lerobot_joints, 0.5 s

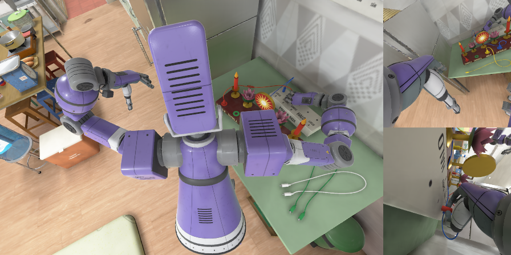R joints 20 62 13 75 132 -69 -157, 486 -460 75, 87 14 -47, -14 99 4, 1, tips 15 35 105, 19 57 107, 7 45 63, -10 43 55. L joints 127 67 -22 130 124 -111 42, 266 218 429, 0 0 -100, -82 57 -1, 96, tips 15 12 123, 21 -106 124, 4 -106 125, -13 -107 122. Torso joints 395. Base. Camera -176 -69 924, 50 15 -85, 2 -99 -17
{"right_j1.pos": 20.1, "right_j2.pos": 61.6, "right_j3.pos": 13.2, "right_j4.pos": 74.6, "right_j5.pos": 131.9, "right_j6.pos": -68.8, "right_j7.pos": -157.3, "right_grip.pos": 1, "right_thumb_x.pos": 15.5, "right_thumb_y.pos": 35.0, "right_thumb_z.pos": 105.1, "right_index_x.pos": 18.7, "right_index_y.pos": 57.2, "right_index_z.pos": 107.4, "right_middle_x.pos": 6.6, "right_middle_y.pos": 44.8, "right_middle_z.pos": 62.8, "right_ring_x.pos": -10.0, "right_ring_y.pos": 43.1, "right_ring_z.pos": 55.5, "left_j1.pos": 126.6, "left_j2.pos": 66.8, "left_j3.pos": -22.0, "left_j4.pos": 130.0, "left_j5.pos": 123.7, "left_j6.pos": -111.0, "left_j7.pos": 42.2, "left_grip.pos": 100, "left_thumb_x.pos": 15.1, "left_thumb_y.pos": 12.1, "left_thumb_z.pos": 123.1, "left_index_x.pos": 21.1, "left_index_y.pos": -105.7, "left_index_z.pos": 124.2, "left_middle_x.pos": 4.0, "left_middle_y.pos": -106.2, "left_middle_z.pos": 125.3, "left_ring_x.pos": -12.5, "left_ring_y.pos": -106.9, "left_ring_z.pos": 121.5, "t1.pos": 395.0, "forward.pos": 0.0, "left.pos": 0.0, "turn_left.pos": 0.0}

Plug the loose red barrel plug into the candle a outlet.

{"right_j1.pos": 22.6, "right_j2.pos": 57.9, "right_j3.pos": 14.5, "right_j4.pos": 71.6, "right_j5.pos": 129.5, "right_j6.pos": -72.2, "right_j7.pos": -157.3, "right_grip.pos": 0, "right_thumb_x.pos": 19.1, "right_thumb_y.pos": 48.8, "right_thumb_z.pos": 98.4, "right_index_x.pos": 21.3, "right_index_y.pos": 43.0, "right_index_z.pos": 99.5, "right_middle_x.pos": 6.6, "right_middle_y.pos": 44.9, "right_middle_z.pos": 62.8, "right_ring_x.pos": -10.0, "right_ring_y.pos": 43.1, "right_ring_z.pos": 55.4, "left_j1.pos": 126.6, "left_j2.pos": 66.5, "left_j3.pos": -22.3, "left_j4.pos": 130.0, "left_j5.pos": 123.4, "left_j6.pos": -111.0, "left_j7.pos": 42.3, "left_grip.pos": 100, "left_thumb_x.pos": 15.1, "left_thumb_y.pos": 12.1, "left_thumb_z.pos": 123.1, "left_index_x.pos": 21.1, "left_index_y.pos": -105.7, "left_index_z.pos": 124.2, "left_middle_x.pos": 4.0, "left_middle_y.pos": -106.2, "left_middle_z.pos": 125.3, "left_ring_x.pos": -12.5, "left_ring_y.pos": -106.9, "left_ring_z.pos": 121.5, "t1.pos": 395.5, "forward.pos": 0.1, "left.pos": 0.0, "turn_left.pos": 0.0}
